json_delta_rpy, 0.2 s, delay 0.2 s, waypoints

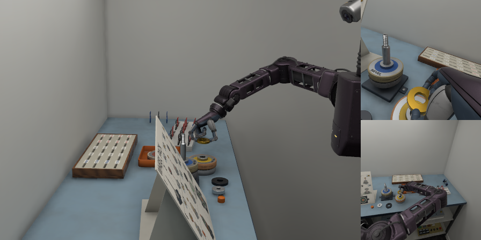R 525 -166 1006, -8 46 -89, 99 16 0, 24, tips 13 14 91, 13 64 91, 5 37 55, -8 33 49, -18 34 44. Base. Camera 385 1322 1492, 14 -95 -26, -99 -15 2

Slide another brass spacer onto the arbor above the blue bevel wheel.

{"arm": {"position": {"x": 3.2, "y": 9.1, "z": 53.1}, "rotation": {"roll": 0.0, "pitch": 0.1, "yaw": 0.1}, "grip": 0.11, "thumb": {"thumb_x": 0.9, "thumb_y": 8.7, "thumb_z": -1.5}, "index": {"index_x": 1.0, "index_y": -8.8, "index_z": -2.3}, "middle": {"middle_x": 0.0, "middle_y": 0.5, "middle_z": -1.1}, "ring": {"ring_x": 0.0, "ring_y": 0.5, "ring_z": -1.0}, "little": {"little_x": 0.2, "little_y": -0.1, "little_z": -0.7}}, "base": {"forward": -0.3, "left": 0.6, "turn_left": 0.0}}
